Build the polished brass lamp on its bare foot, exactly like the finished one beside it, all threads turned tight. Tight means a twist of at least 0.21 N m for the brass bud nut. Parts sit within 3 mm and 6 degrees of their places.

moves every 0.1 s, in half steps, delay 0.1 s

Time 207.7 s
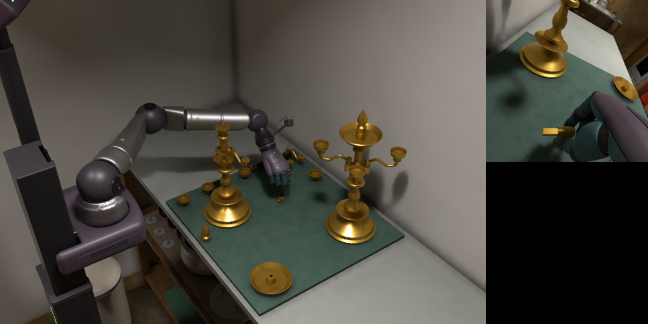C536 R527797623515599507539500408000t515538624i516554626m506543572r490540564l479539558e418736634

R522526507t501505498i501494498m500500499r500500499l500500499
R524528506t500503499i501493498m500500497r500500497l500500497
R522526509t500504499i501492498
R522526507t500505499i501494499m500500497r500500497l501500497
R522526507m500500497r500501498
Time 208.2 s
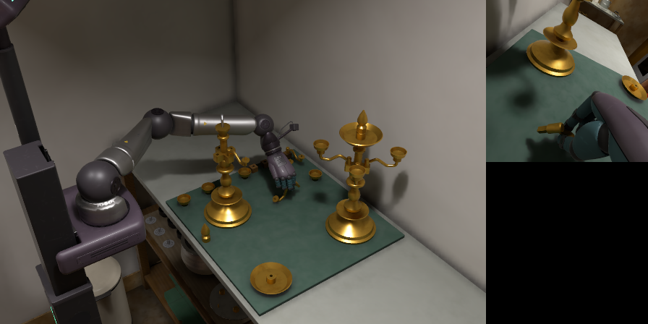C536 R532803625515599507539500408000t515540625i516553626m506544572r490540563l478539558e423740632

R521524505t501506498i501495498r500501498l500501498
R516518503
hold
R502502499
hold
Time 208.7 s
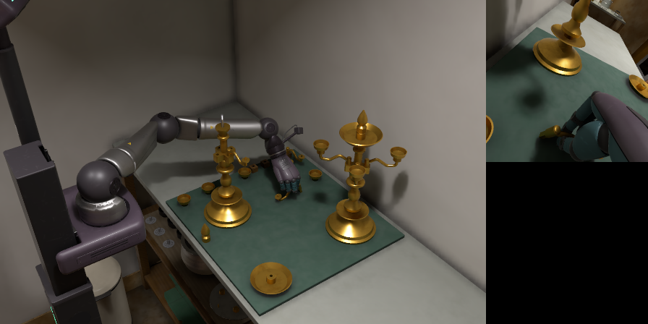C536 R535807626516599507539500408000t514537625i517550625m506544569r490541561l478540555e428742630

Rt502509497m500500499r500500499
Rl501500499
Rt502507498m500500499
Rt500502500i500499500l500501500
Rt500499500i500501500m500500501r500500501l500500501
